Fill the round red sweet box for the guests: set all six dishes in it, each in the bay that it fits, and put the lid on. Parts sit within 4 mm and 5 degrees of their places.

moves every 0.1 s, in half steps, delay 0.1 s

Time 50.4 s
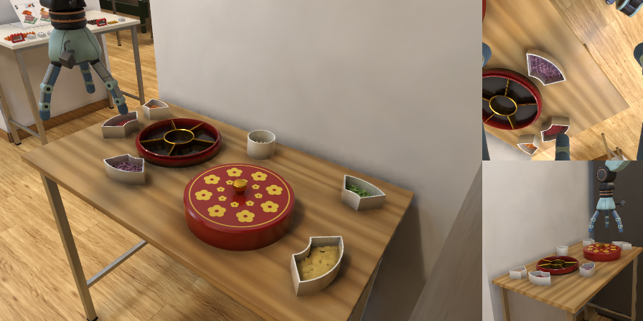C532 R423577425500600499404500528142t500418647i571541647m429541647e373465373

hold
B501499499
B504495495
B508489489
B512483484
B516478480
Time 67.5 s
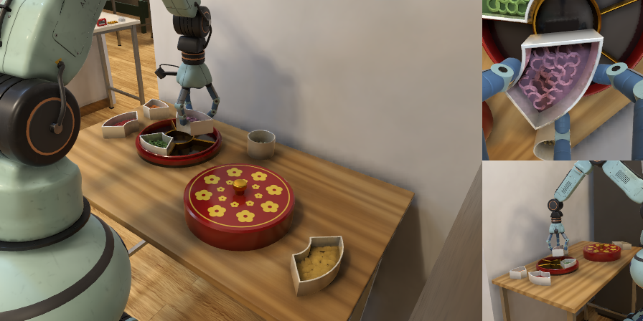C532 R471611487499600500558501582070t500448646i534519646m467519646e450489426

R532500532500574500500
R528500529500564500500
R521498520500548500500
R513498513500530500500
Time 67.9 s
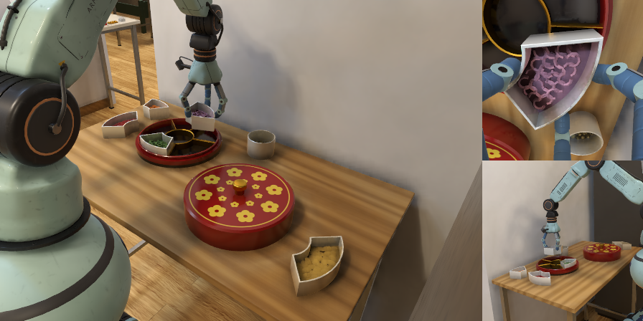C532 R478611494499600500591501543070t500448646i534519646m467518646e454493430

R506498506502514499500
hold
hold
hold
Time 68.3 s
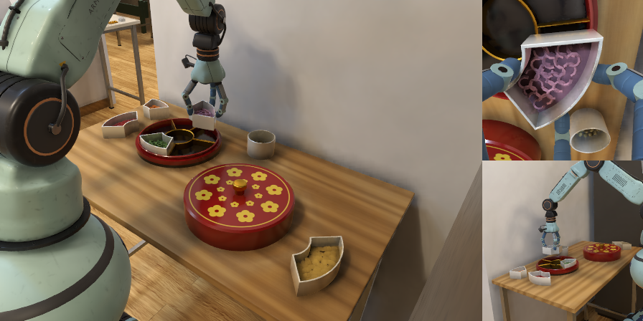C532 R479611495499600500594501534070t500448646i534519646m467518646e454495431

R501514502499498498500
R501528504499498496500
R501538504
R501542502
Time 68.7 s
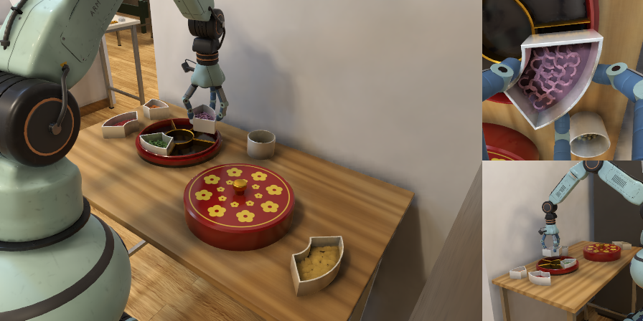C532 R479617496501600500594499534070t500448646i534519646m467518646e455497433

R500540500
R500534500
R500526500
R500518500
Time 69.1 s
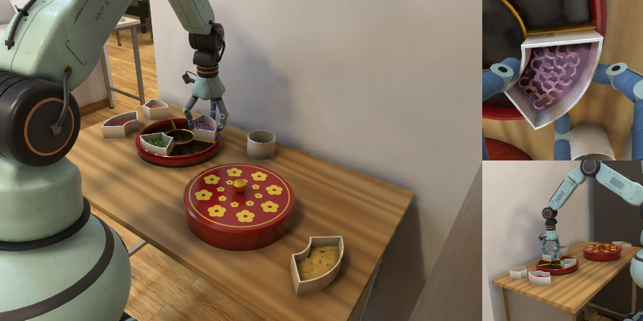C532 R479625496501600500594499534070t500448646i534519646m467518646e456502436

R500508500
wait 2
R500502500t500505500i498496500m502497500
Rt500499500i499500500m500500501
Rt500498500i502501500m498501500
Rt500496500i504502500m496502500
R500500500t500491500i515508500m485509500
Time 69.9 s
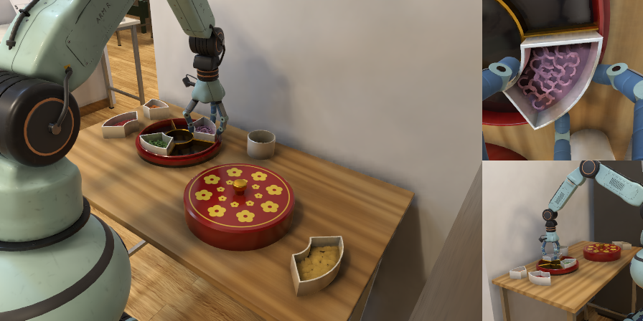C532 R479626496501600500594499534072t500446646i534520646m466519646e456502437

R500494500t500487500i519511500m481511500
R501472497t500493500i514508500m485509500
R502448493500504500500t500501500
R511434475500518500500t500505500
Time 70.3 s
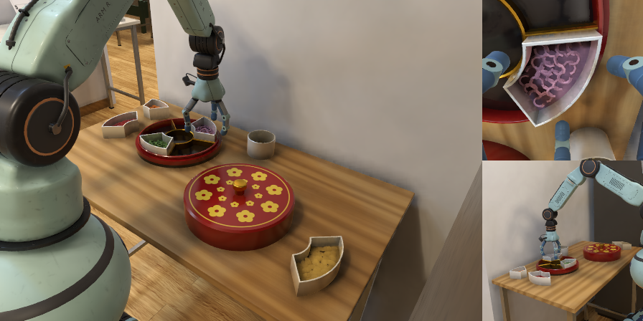C532 R479623495501600500594499534105t500434647i551529647m450529647e456501436

R524434452500534500500
R539458422500556500500
R550484397498574501500
R557498384499582503500
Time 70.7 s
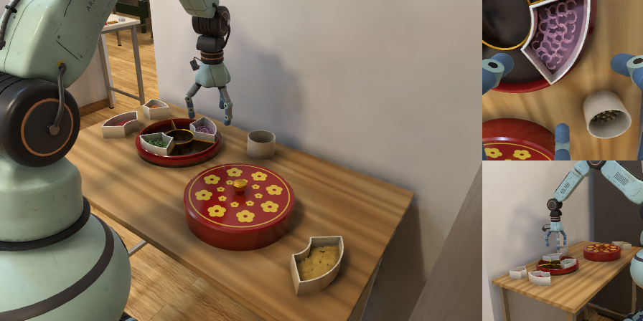C532 R486611482501600500600499502105t500439647i552530647m447530646e457488423

R559500379501586502500
R558502377500588500500
R558500377498588501500
R559500379498586501500
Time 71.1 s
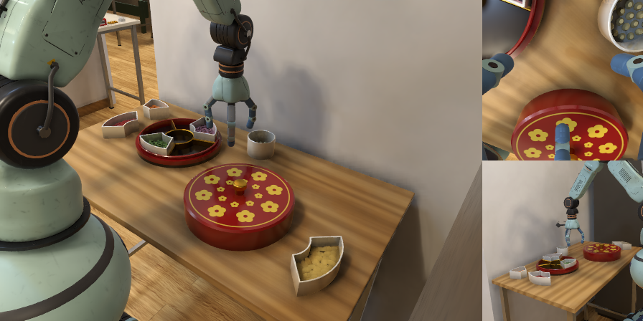C532 R497611460500600500585500447105t500439647i552530647m447530646e461483413

R560500381497586499500
R559500379497586499500
R561500379500586500500
R559500379500586500500
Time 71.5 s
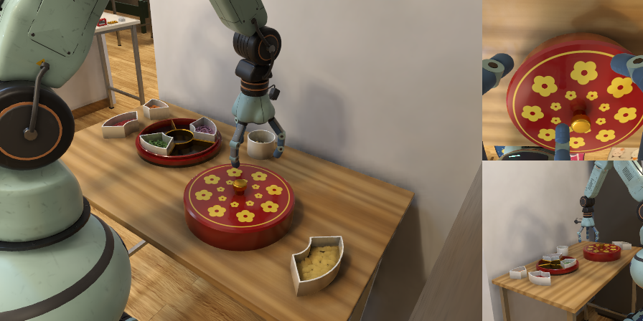C532 R510611433500600500535500406105t500439647i552530647m447530646e465480402

R558500377498588501500
R559500379496586499500
R561502379497586499500
R561502379498586501500
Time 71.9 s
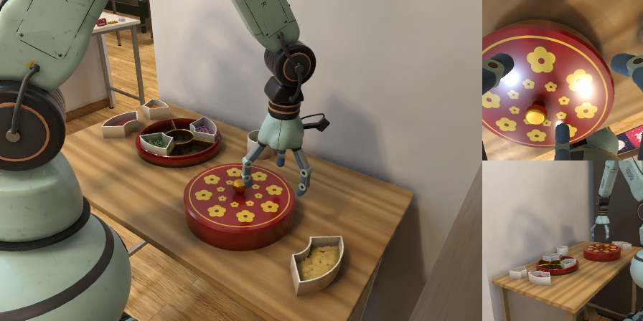C532 R523610407499600500470500405105t500439647i552530647m447530646e471479392

R561504379498586501500
R557520386497582499500
R551538399497572499500
R538542424497554499500
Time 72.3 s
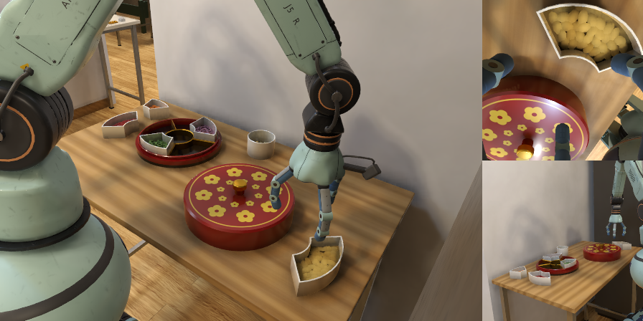C532 R536612381499600501418500442105t500439647i552530647m447530646e480483382

R525536454497532499500
R512520479497514499500
hold
R501502502500500500500
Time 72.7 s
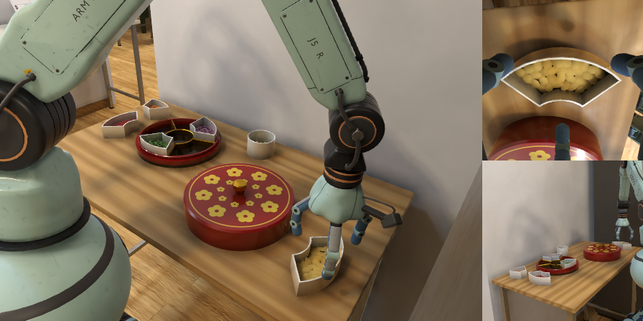C532 R542619370499600500405499468105t500439647i552530647m447530646e488489376

R501502502
hold
R500502500t500505500i496498500m505498500
R501520502
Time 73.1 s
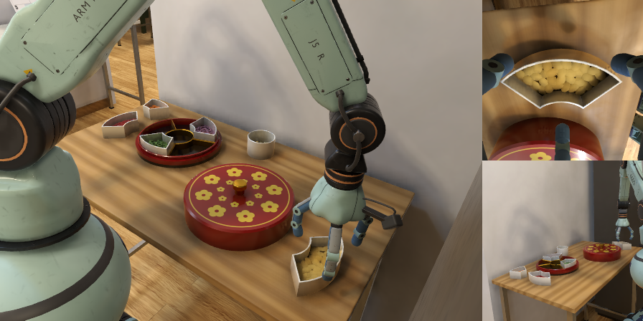C532 R542620370499600500405499468105t500439647i552530647m447530646e488489376

R503540503i496498500m505497500
R503542503t500502500i496497500m504497500
R502532499i496497500m504497500
R499518498t500502500i496497500m505497500
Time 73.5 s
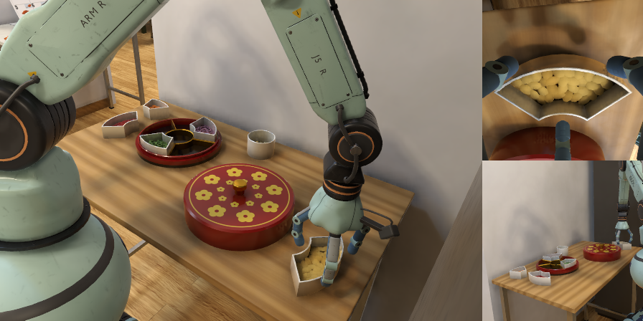C532 R542626370499600500405499468095t500444646i548528647m452527646e492493377

Rt500503500i495498500m505498500
Rt500503500i495498500m505498500
Rt500504500i495498500m504497500
Rt500505500i496497500m500499500
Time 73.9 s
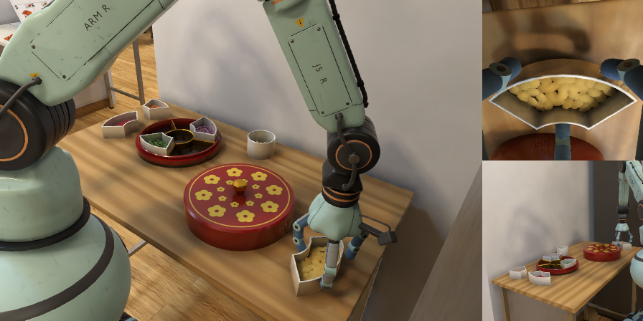C532 R542629370499600500405499468085t500447646i543525647m457525646e493494376

Rt500505500i496497500m499500500
Rt500505500i496497500m499501500
Rt500505500i500501500
Rt500505500i501501500
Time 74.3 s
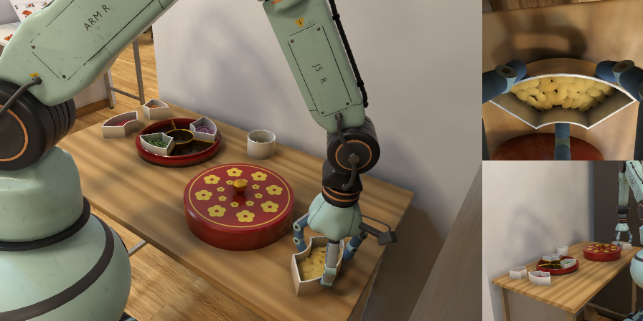C532 R542629370499600500405499467078t500454647i539522647m457525647e493494376

Rt500505500
Rt500502500i496498500m504498500
Rt500505499i491495499m509495499
Rt500508498i487492497m513492498
Rt500509498i488493497m513492498
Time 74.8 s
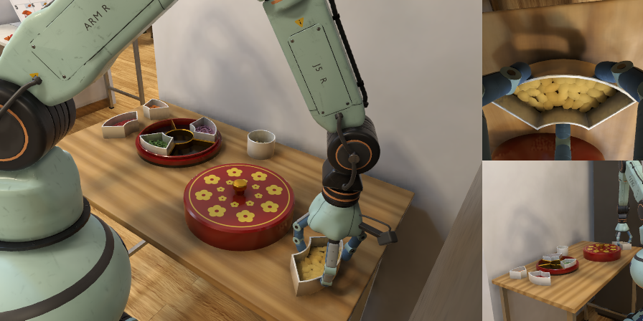C532 R542629370499600500405499468075t500457647i538522647m458525647e493494377

R499496503500498500500
R489474512500490500500i490497498m513492498
R479446526500480500500t500507499
R460410551500462500500m513491498
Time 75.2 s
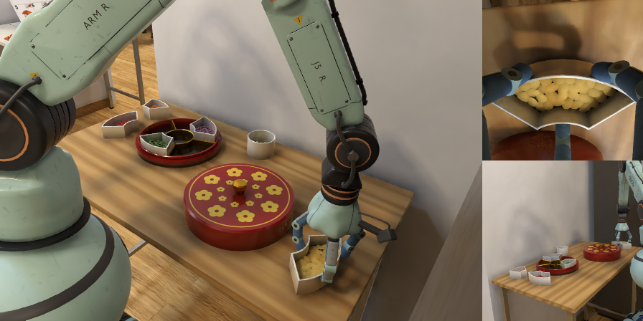C532 R541627371499600500407499465072t500458646i536519646m458525646e492492377

R442392574500446500500i489498498
R430410587500436500500
R423442593499428503500
R423472597501424502500
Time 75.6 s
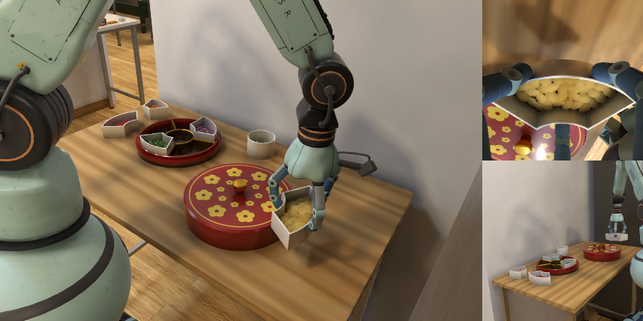C532 R530607385500600499425500433072t500458646i536520646m458524646e473478383

R423492599501424502500
R421500598501426502500
R421500598501426502500
R421500598503426501500
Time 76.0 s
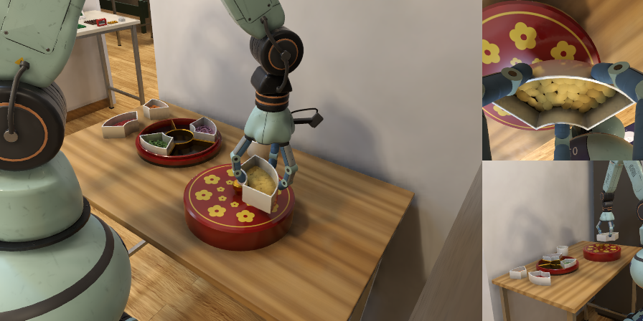C532 R513604406500600499473499404072t500458646i536520646m457524646e460473390

R423500597503426501500
R423500597501426502500
R421500600501426502500
R421500600501426502500
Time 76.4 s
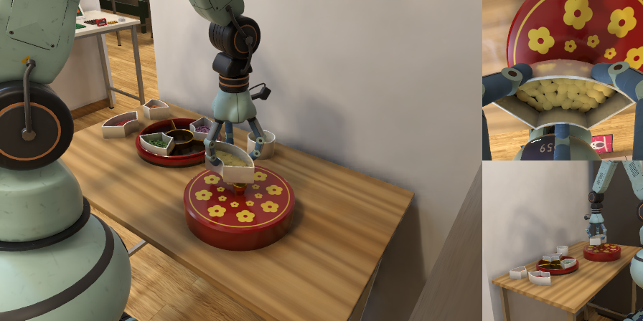C532 R494604429501600499534499406072t500458646i535520646m457524646e452472397

R421500600501426504500i490499498m512491498
R423500597503426503500
R421500600503424501500
R421498600501426502500
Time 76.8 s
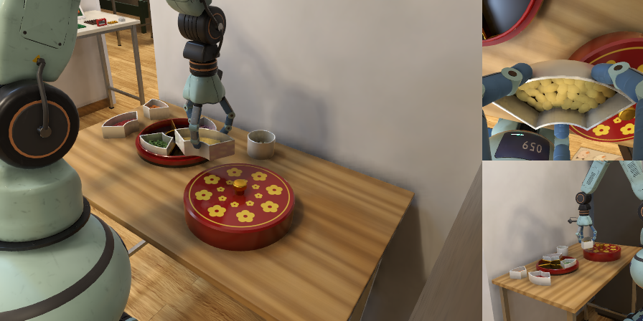C532 R479604447500600499574499433072t500458646i535520646m457523646e448473402

R421500600501426502500
R421500600501426502500
R421500598501426502500
R421500598503426501500i492498499m514493498
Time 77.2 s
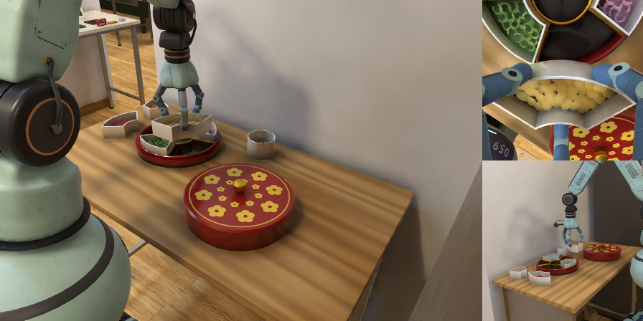C532 R460604471500600499599499489072t500458646i535520646m456523646e443478415

R423502597503426501500
R427516592501430502500
R437530582501438502500
R452534560501456502500
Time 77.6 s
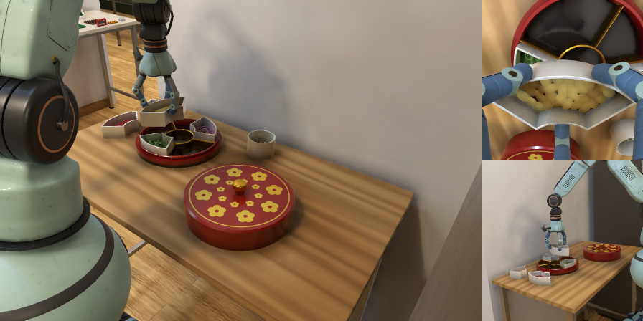C532 R445605488500600499593500536072t500458646i535521646m457524646e439484424

R472530537503472501500
R487518517
hold
R500498500500500500500
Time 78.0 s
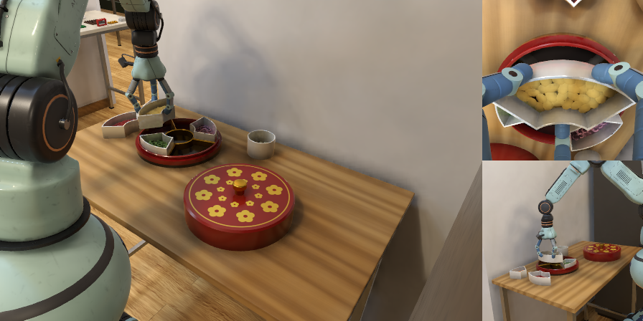C532 R438611497500600500582501557072t500458646i535521646m457524646e436490433

R501498497
R499502498
R497512499500498500500
R496526499499496498500
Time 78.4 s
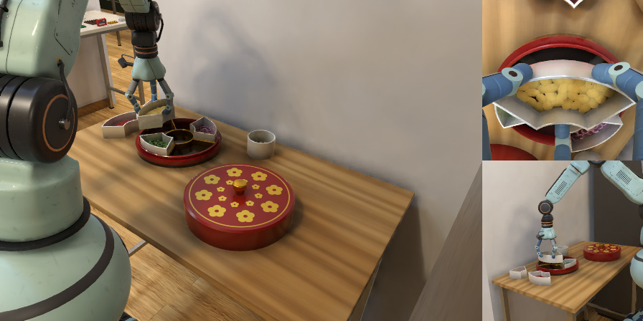C532 R438613497500600500582501558072t500458646i535521646m457524646e436491433

R496536499
R498540501
R500538500
R502532499
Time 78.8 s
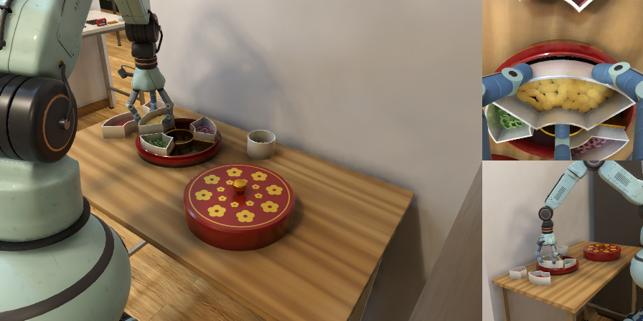C532 R437621497500600499581500559072t500458646i535521646m457524646e436495437

R499526498
R500518500
R500508500
hold
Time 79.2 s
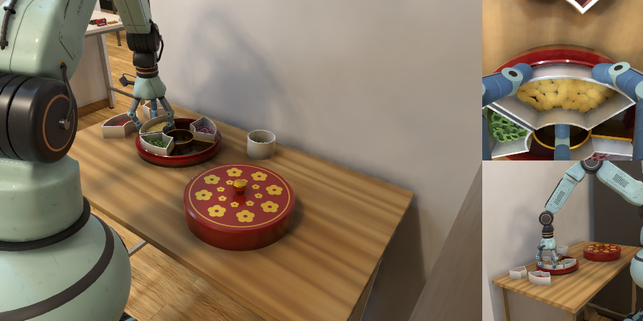C532 R437625497500600499581500559072t500458646i535520646m457524646e437497439

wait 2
R500500500t500503499i496499499m507495499
Rt500501500i500500501m500500501
Rt500498500i502501500m498501500
Rt500496500i504502500m497502500
Rt500487500i511507500m492505500
R500496500t500484500i513508500m489507500
R500480500t500489500m494504500
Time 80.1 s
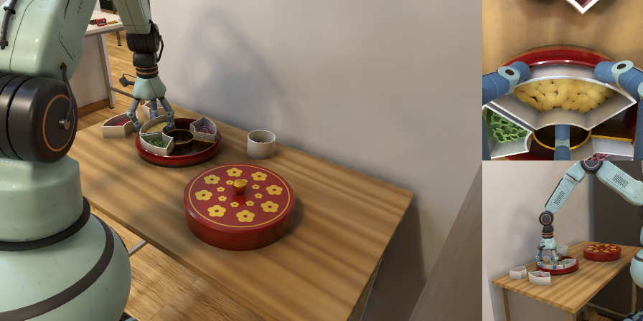C532 R437625497500600499581500559082t500453646i540523647m453527647e437498439

R501462502m501500500
R497458518500498500500
R496464537498496501500
R492480566498492501500
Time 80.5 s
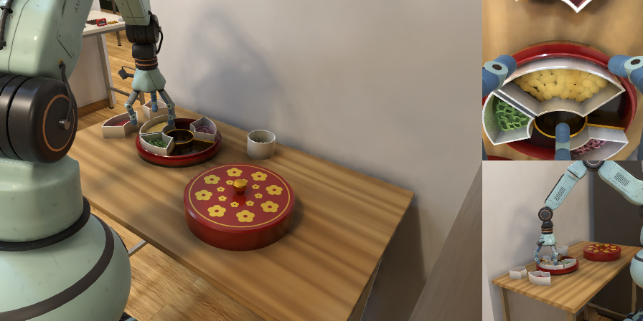C532 R437619499500600500581500559101t500442646i550529647m449530647e436495437

R488494590500488500500
R487500607500486500500
R487502614500486500500
R487506607502486499500
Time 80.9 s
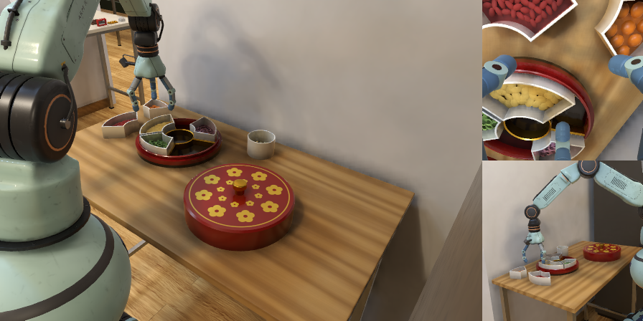C532 R434616520500600498575501566100t500442646i550529647m450529647e434510448

R488510592503488501500
R492514566503492501500
R495514542
R498508520502498499500
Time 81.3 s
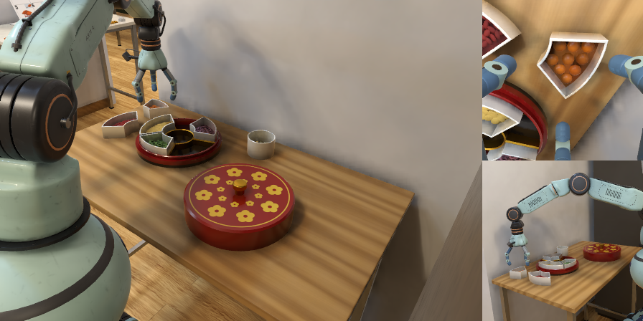C532 R432618536500600498570502571100t500442646i550529647m450529647e432525456

R500502506
hold
hold
R499522503502500499500t500507500i495497500m503498499
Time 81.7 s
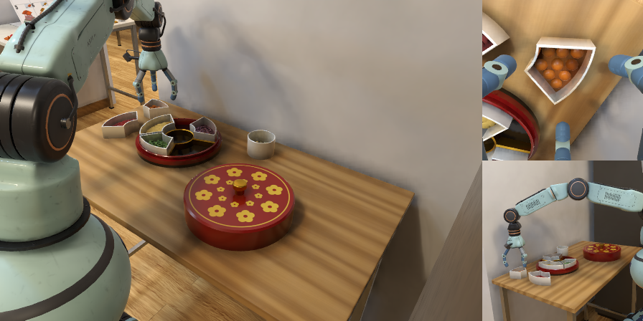C532 R432619539500600499569501572100t500442646i550529647m450529647e431529457

R499544503
R499546503502500499500m504498500
R500534500t500501500i495497500m505497500
R500518500
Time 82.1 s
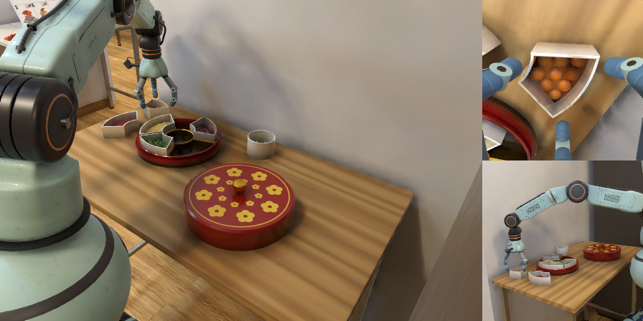C532 R431626539501600499569500572090t500448646i546526646m453528646e431532458

Rt500504500i496498500m504497500
Ri496498500m504497500
Rt500505500i496498500m504497500
Rt500501500i496497500m504498500
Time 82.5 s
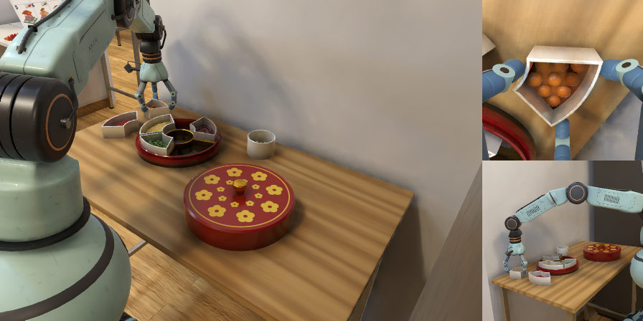C532 R431628539501600500569500572081t500451646i542524647m457524646e431533458

Rt500499500i496497500m504498500
Rt500502500i498499500m503499500
Rt500507499i494497499m506496499
Rt500510499i492495499m508495499
hold
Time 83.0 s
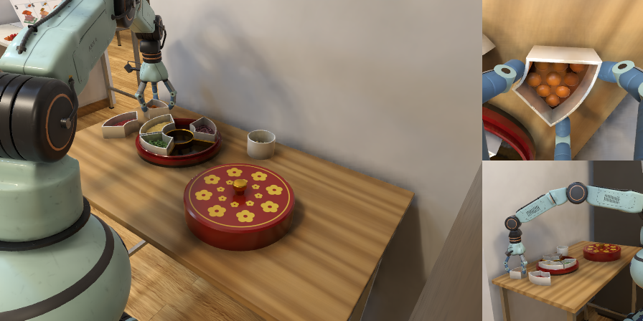C532 R431628539501600500569500572076t500452646i538523646m461523646e431533458

R501496497500498500500t500509499i492493498m508494498
R510476491500494500500
R522452478500486500500
R543426458500474500500m507493499
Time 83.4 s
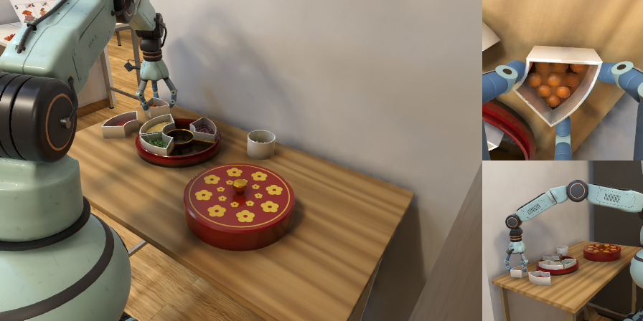C532 R433625538501600500567500574074t500453646i538522646m462523646e432531457

R560418438500462500500
R572442424498454501500
R580474417498450501500
R577492422498452501500
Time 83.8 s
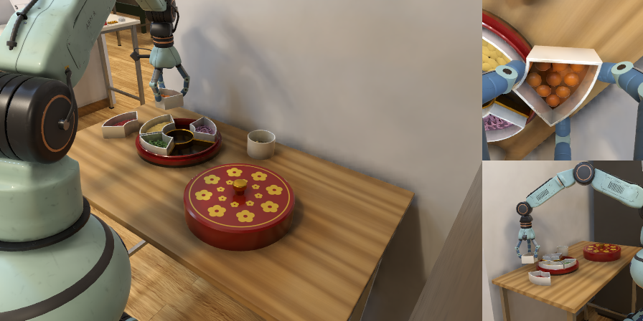C532 R446612524500600500542500591074t500452646i537522646m462522646e438511448

R570496431497456499500
R549500450497468499500
R530500469498482501500
R514500485498492501500i493493499m506493499
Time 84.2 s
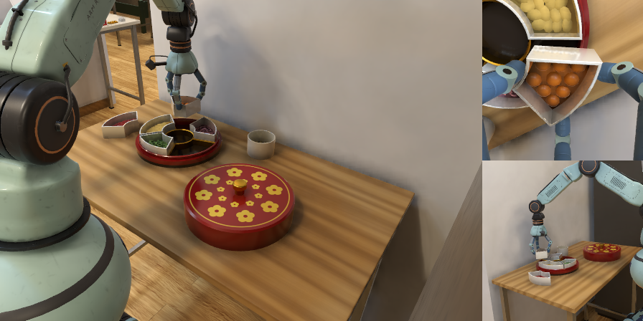C532 R460612510500600500514500599074t500452646i537522646m462522646e446500439

hold
hold
hold
hold
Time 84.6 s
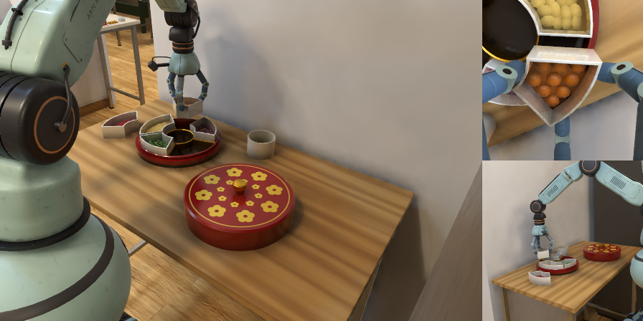C532 R461612510500600499513501599074t500452646i537522646m461522646e446500439

R498512501502498499500
R496526501504498499500i494492499
R496536499
R498540501
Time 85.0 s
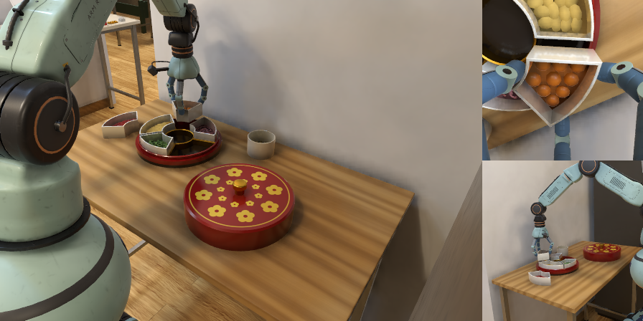C532 R460615510500600501512499599074t500452646i538522647m461522646e446501440

R500540500
R502534499
R500526500
R500518500
